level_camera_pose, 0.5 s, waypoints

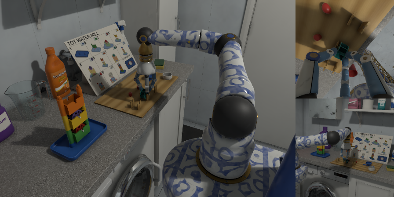R -14 494 860, 0 100 0, 88 0 -47, 17, tips 0 -30 147, 8 6 146, -8 6 146. Base. Camera 559, -1 54 84, 100 2 0
R496624465500600500588500453017t500500500i500500500m500500500 B500500500

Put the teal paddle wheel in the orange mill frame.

R496620465500600500588500453001t500510496i494493495m507493495
